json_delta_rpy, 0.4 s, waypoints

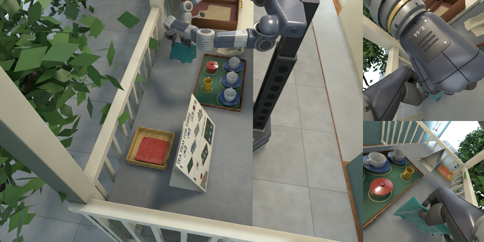R 499 -8 184, -2 -3 -100, -17 99 -2, 0, tips 15 40 123, 16 55 125, 7 45 63, -10 43 56, -22 42 51. L 605 -6 183, 3 10 -99, -15 98 10, 0, tips 16 -39 123, 17 -54 124, 7 -45 62, -10 -43 56, -22 -42 51. Base. Camera 309 1349 1270, 10 -56 -82, -98 -17 0

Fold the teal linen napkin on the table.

{"right": {"position": {"x": -8.1, "y": 18.8, "z": -22.8}, "rotation": {"roll": 0.1, "pitch": -0.4, "yaw": 0.0}, "thumb": {"thumb_x": 1.0, "thumb_y": 7.5, "thumb_z": -2.7}, "index": {"index_x": 1.0, "index_y": -7.3, "index_z": -2.6}, "middle": {"middle_x": 0.0, "middle_y": 0.0, "middle_z": -0.2}, "ring": {"ring_x": -0.1, "ring_y": 0.3, "ring_z": -0.2}, "little": {"little_x": 0.4, "little_y": 0.0, "little_z": -0.1}}, "left": {"position": {"x": -8.5, "y": 19.0, "z": -23.0}, "rotation": {"roll": 0.0, "pitch": 0.2, "yaw": 0.0}, "grip": 0.01, "thumb": {"thumb_x": 0.2, "thumb_y": -6.3, "thumb_z": -2.1}, "index": {"index_x": 1.0, "index_y": 6.0, "index_z": -2.1}, "middle": {"middle_x": -0.1, "middle_y": 0.1, "middle_z": 0.9}, "ring": {"ring_x": 0.0, "ring_y": 0.1, "ring_z": -0.8}, "little": {"little_x": 0.3, "little_y": 0.0, "little_z": -0.2}}, "base": {"forward": 0.1, "left": -0.2, "turn_left": 0.0}}
